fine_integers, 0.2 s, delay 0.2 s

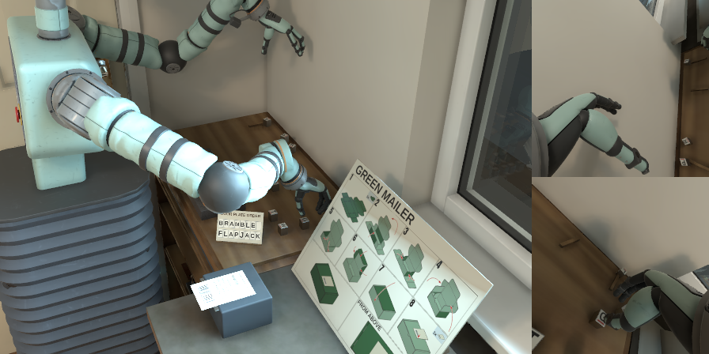R 522 -267 61, 0 1 -100, 100 -9 0, 30, tips 13 18 105, 20 61 106, 6 60 105. L 597 75 335, 18 13 -98, -81 58 -7, 81, tips 12 10 103, 20 -89 104, 5 -89 105. Base. Camera -42 -1314 933, 33 77 -55, 92 -39 0
52214,-26744,6075,-23086,-21192,-77,2989,1271,1812,10452,2028,6083,10560,565,6039,10500,59723,7492,33482,-13523,25931,441,8060,1241,1000,10337,2021,-8871,10446,513,-8915,10542,0,0,0

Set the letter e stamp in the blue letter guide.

54398,-30635,5311,-27183,-15704,-19,2973,1285,1765,10453,2025,6117,10556,561,6007,10493,59741,7497,33469,-13527,25938,421,8060,1245,1013,10365,2025,-8887,10446,507,-8999,10531,-5,10,4
